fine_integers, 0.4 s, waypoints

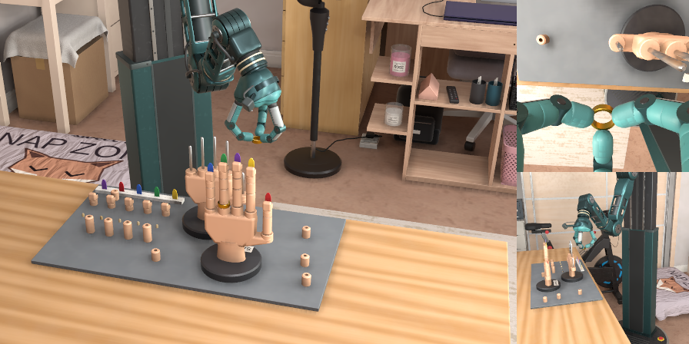R 483 -73 1054, 1 0 -100, -95 -31 -1, 18, tips 0 -18 136, 16 9 136, -14 8 136. Base. Camera 1778 -823 1792, -76 44 -48, 50 87 1
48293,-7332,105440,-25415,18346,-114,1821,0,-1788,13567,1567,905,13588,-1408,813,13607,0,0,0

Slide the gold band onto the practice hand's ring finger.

45126,-18681,109521,-25030,18990,-1,341,0,-1582,13417,1346,750,13466,-1175,652,13483,-8,0,0
